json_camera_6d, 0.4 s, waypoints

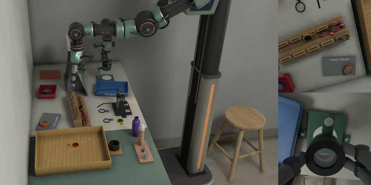R -194 -179 2199, -6 87 50, -38 -48 79, 46, tips 0 -32 145, 12 31 146, -12 31 146. L -295 -72 1757, -5 87 50, -15 48 -86, 126, tips 0 75 145, 12 -74 147, -12 -74 147. Base. Camera 1065, 6 -87 -50
{"right": {"position": [-0.194, -0.179, 2.199], "rotation": [-0.922, 0.145, -0.360, -0.384, -0.479, 0.790], "gripper": 0.046, "thumb": [0.000, -0.032, 0.145], "index": [0.012, 0.031, 0.146], "middle": [-0.012, 0.031, 0.146]}, "left": {"position": [-0.295, -0.072, 1.757], "rotation": [0.988, 0.120, -0.101, -0.147, 0.485, -0.862], "gripper": 0.126, "thumb": [0.000, 0.075, 0.145], "index": [0.012, -0.074, 0.147], "middle": [-0.012, -0.074, 0.147]}, "base": [0.000, 0.000, 0.000]}

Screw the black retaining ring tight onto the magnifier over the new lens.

{"right": {"position": [-0.195, -0.179, 2.199], "rotation": [-0.878, -0.279, 0.388, 0.475, -0.416, 0.776], "gripper": 0.031, "thumb": [0.000, -0.003, 0.135], "index": [0.012, 0.008, 0.140], "middle": [-0.012, 0.009, 0.140]}, "left": {"position": [-0.295, -0.072, 1.757], "rotation": [0.988, 0.120, -0.101, -0.147, 0.485, -0.862], "gripper": 0.126, "thumb": [0.000, 0.075, 0.145], "index": [0.012, -0.074, 0.147], "middle": [-0.012, -0.074, 0.147]}, "base": [0.000, 0.000, 0.000]}
